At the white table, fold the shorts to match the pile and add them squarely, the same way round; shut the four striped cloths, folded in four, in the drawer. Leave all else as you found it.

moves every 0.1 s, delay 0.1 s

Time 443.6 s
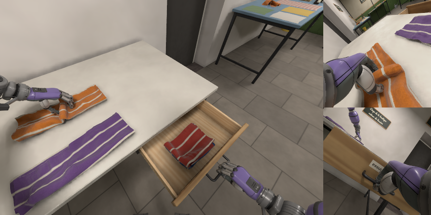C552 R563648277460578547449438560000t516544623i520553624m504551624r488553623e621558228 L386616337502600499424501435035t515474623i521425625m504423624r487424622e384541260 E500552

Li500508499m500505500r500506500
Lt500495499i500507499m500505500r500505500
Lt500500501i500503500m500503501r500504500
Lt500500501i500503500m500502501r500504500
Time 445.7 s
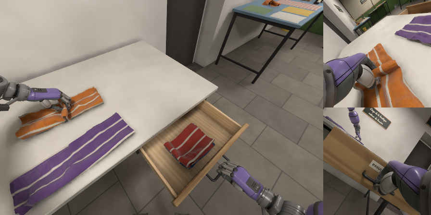C552 R563648277459578547449438560000t516544623i520553624m504551624r487553622e621558228 L386616337502600499424501435002t516457621i521440624m504439624r487441622e384541260 E500552

Lm500503499r500502499
L499502498t500493497i499507498
L499498498m500503499
Ri499484492r502491495 L499493498
L500485499t501492497
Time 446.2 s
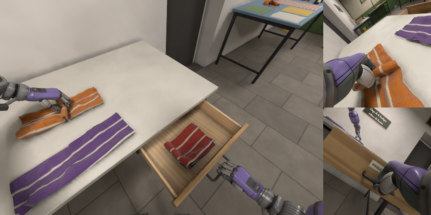C552 R563648277460578547449438560000t516544623i521553624m504551624r487553622e621558227 L386616336502600499424501435001t516457621i520441624m504441624r487443621e384541259 E500552

Ri497482491 L500479500r500501500
Ri494488494r500495498 L500476500
L499477499m500503500e496487495
Ri497486493m500497497 L500477499
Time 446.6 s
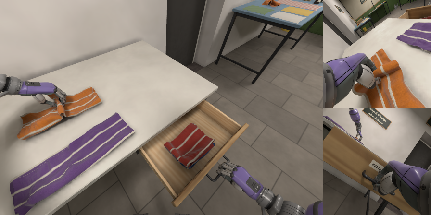C552 R563648277460578547449438560000t516544622i523552624m504550623r487552622e621558228 L386607336502600499424501435001t516457621i520441624m504441624r487443621e382537257 E500552

L500477500m500503499
L500478500t501491497i500507498r500501500
L500477499
L500477499
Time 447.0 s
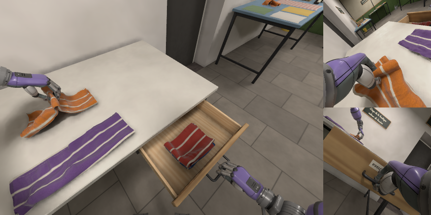C552 R563648277460578547449438560000t516544622i524552624m504550623r487552622e621558227 L386597336502600499424501435001t516457622i520441625m504442624r487444621e381533255 E500552

L500477499501500499500i500508497m500503499r500501500
L501478499
L500478498501500499500
L500477499502500500500
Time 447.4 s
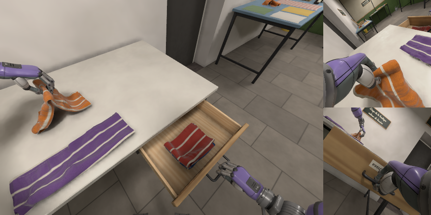C552 R563648277460578547449438560000t516544622i524552624m504550623r487552622e621558227 L386587336503600500424502435001t516457622i521441625m504441624r487445622e380530253 E500552

L500477499
L500477499501500499500
L500479498501500499500
L501482499
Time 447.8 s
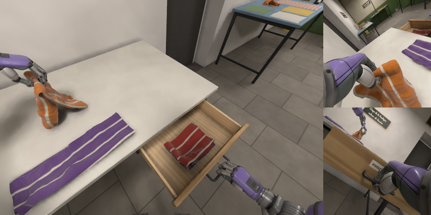C552 R563648277460578547449438560000t516544622i524552624m504550622r487552622e621558227 L386577336504600502424504435001t516457622i521441625m504442624r487445622e379528251 E500552

L501488499501500500500
L500493499
hold
hold
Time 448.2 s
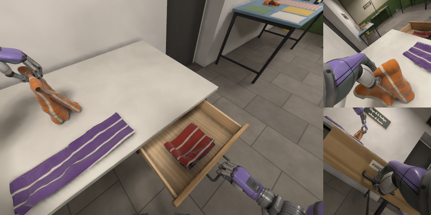C552 R563648277460578547449438560000t516544622i524552624m504550622r487552622e621558227 L386573336504600503424505435001t516457622i521441625m504442624r487445622e379527249 E500552

hold
hold
hold
L505495499
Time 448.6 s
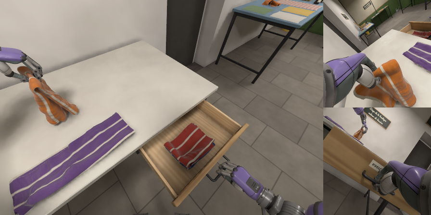C552 R563648277460578547449438560000t516544622i524552624m504550622r487552622e621558227 L386573336504600503424505435001t516457622i521441625m504442624r487445622e379527250 E500552

L512488499500500499500e499495496
L519481498501500499500e498493495
L524478497501500499500e498494494
L528480497e498495495
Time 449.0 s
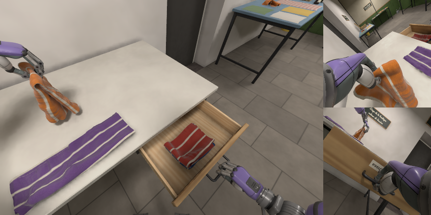C552 R563648277460578547449438560000t516544622i524552624m504550622r487552622e621558227 L392567335504600504424506435001t516457622i521441625m504442624r487445622e378525248 E500552

L530484498
L533491498500500499500
L536496499
L537499499
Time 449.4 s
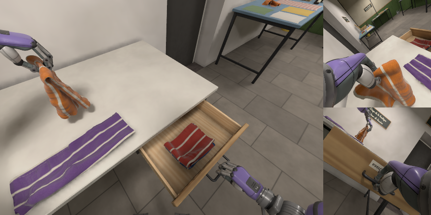C552 R563648277460578547449438560000t516544622i524552624m504550622r487552622e621558227 L406562335505600504424506435001t516457622i521441625m504442624r487445622e378524247 E500552

L537499499
L536499499
L536499499
L537499499
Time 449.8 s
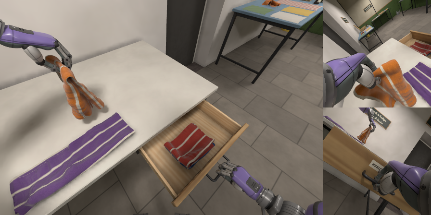C552 R563648277460578547449438560000t516544622i524552624m504550622r487552622e621558227 L422561335505600504424507435001t516457622i521441625m504442624r487445622e379524249 E500552

L537499500e504494511
L536499499e504494512
L537499499e506495515
L537500499e508496515
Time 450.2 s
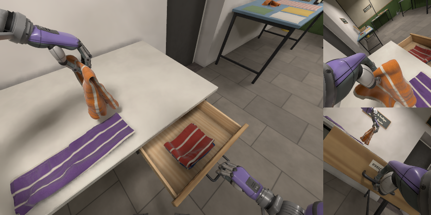C552 R563648277460578547449438560000t516544622i524552624m504550622r487552622e621558227 L438561335505600504424507435001t516457622i521441625m504442624r487445622e380522254 E500552

L536498499e509494516
L536499499e509495517
L536499499e511494518
L537499499
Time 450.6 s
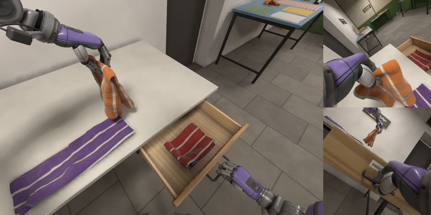C552 R563648277460578547449438560000t516544622i524552624m504551622r487552622e621558227 L454561335505600504424507435001t516457622i521441625m504442624r487445622e384520261 E500552

L537499500
L537499499
L536499499
L536499498e517491519
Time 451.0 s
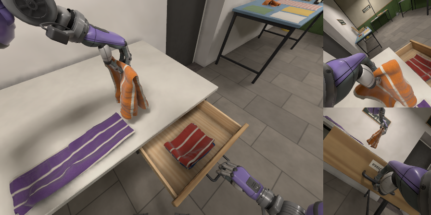C552 R563648277460578547449438560000t516544622i524552624m504551622r487552622e621558227 L470560335505600504424507435001t516457622i521441625m504442624r487445622e390517270 E500552

L536500498
L536500498
L536501497
L536500497
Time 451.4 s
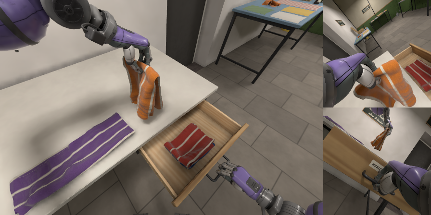C552 R563648277460578547449438560000t516544622i524552624m504551622r487552622e621558227 L486561334505600504424507435001t516457622i521441625m504442624r487445622e399514279 E500552

L537500497e526493519
L537500497e528491518
L536500497
L536501497
